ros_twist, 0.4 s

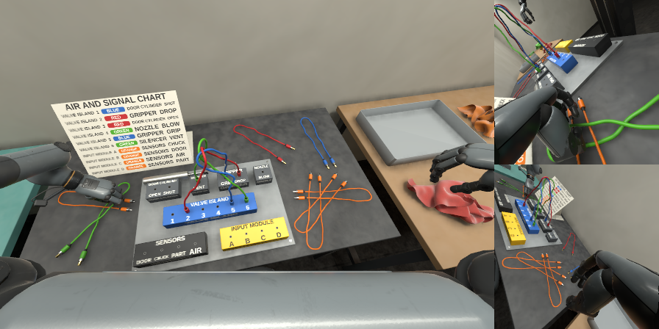R 332 -469 310, 0 -1 -100, 76 65 0, 24, tips 17 26 124, 25 67 125, 6 67 125, -14 68 121. L 398 504 20, -1 0 -100, 4 100 0, 8, tips 17 -29 108, 25 -63 108, 6 -44 74, -13 -40 66. Base. Head 0 57. Camera 120 0 715, 54 0 -84, 0 -100 0

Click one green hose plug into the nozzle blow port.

right_twist: {linear: {x: 0.000, y: 0.000, z: 0.000}, angular: {x: 0.00, y: 0.00, z: 0.00}}
right_gripper: {position: 0.025}
right_thumb: {thumb_x: 0.000, thumb_y: 0.000, thumb_z: 0.000}
right_index: {index_x: 0.000, index_y: 0.000, index_z: 0.000}
right_middle: {middle_x: 0.000, middle_y: 0.000, middle_z: 0.000}
right_ring: {ring_x: 0.000, ring_y: 0.000, ring_z: 0.000}
left_twist: {linear: {x: 0.001, y: -0.005, z: -0.035}, angular: {x: 0.00, y: 0.01, z: 0.02}}
left_gripper: {position: 0.008}
left_thumb: {thumb_x: 0.000, thumb_y: 0.000, thumb_z: 0.000}
left_index: {index_x: 0.000, index_y: 0.000, index_z: 0.000}
left_middle: {middle_x: 0.000, middle_y: 0.000, middle_z: 0.000}
left_ring: {ring_x: 0.000, ring_y: 0.000, ring_z: 0.000}
cmd_vel: {linear: {x: 0.000, y: 0.000}, angular: {z: 0.000}}
head: {pan: 0.00, tilt: 0.00}
